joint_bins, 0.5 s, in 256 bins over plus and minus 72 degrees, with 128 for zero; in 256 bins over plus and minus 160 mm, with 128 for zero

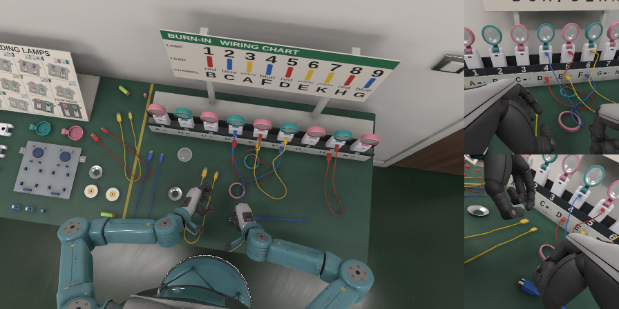R joints 60 48 -89 129 19 -64 87, 397 -96 38, -4 25 -97, 99 16 0, 0, tips 21 44 81, 17 47 124, 6 44 75. L joints 50 31 -76 124 7 -71 112, 438 -12 95, 13 -62 -77, -98 -20 0, 11, tips 17 -29 106, 17 -66 108, 6 -44 74. Torso joints 299. Base. Camera 292 -91 1357, 24 3 -97, 13 -99 1

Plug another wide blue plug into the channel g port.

123 129 127 129 122 129 130 0 128 128 128 128 130 128 128 128 128 128 128 128 128 128 128 128 30 128 128 128 128 128 128 128 128 128 128 128 128 128
